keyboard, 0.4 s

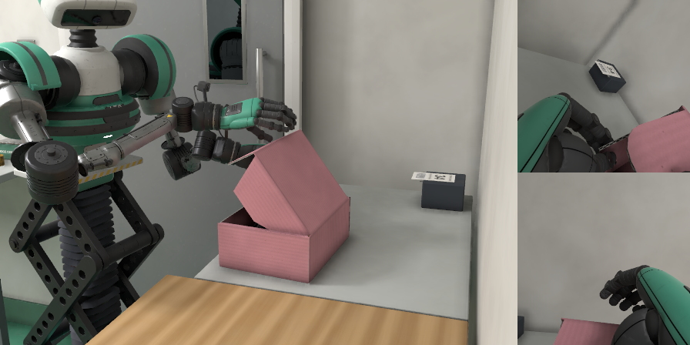R 44 259 1312, 77 56 30, 63 -61 -48, 68, tips 13 5 124, 21 88 125, 4 88 126, -12 88 122, -27 87 110. L 74 369 1370, 76 29 -58, -59 -7 -81, 0, tips 14 -39 124, 21 -53 125, 5 -53 125, -13 -48 122, -28 -50 109. Base. Camera 531, 0 27 96, 100 1 0

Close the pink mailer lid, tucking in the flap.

R> d8 f19 s23 k8 e1 j27 z3 thumb 2 1 1
